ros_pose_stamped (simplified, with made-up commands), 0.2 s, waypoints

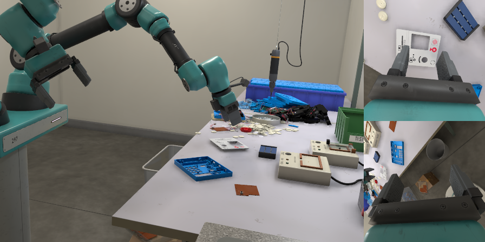R 419 -360 239, 65 -3 -76, -56 -69 -46, 94. L 828 85 104, 42 17 -89, 39 -92 1, 56. Camera 787 -1187 384, -11 97 -23, 99 12 6
right_pose: {position: {x: 0.4186, y: -0.3597, z: 0.2387}, orientation: {x: -0.858, y: 0.376, z: -0.327, w: 0.125}}
right_gripper: {position: 0.0940}
left_pose: {position: {x: 0.8283, y: 0.0848, z: 0.1041}, orientation: {x: -0.953, y: -0.195, z: -0.229, w: 0.042}}
left_gripper: {position: 0.0565}

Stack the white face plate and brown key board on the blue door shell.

right_pose: {position: {x: 0.4185, y: -0.3596, z: 0.2387}, orientation: {x: -0.858, y: 0.376, z: -0.327, w: 0.124}}
left_pose: {position: {x: 0.8216, y: 0.1251, z: 0.0932}, orientation: {x: -0.952, y: -0.208, z: -0.220, w: 0.045}}
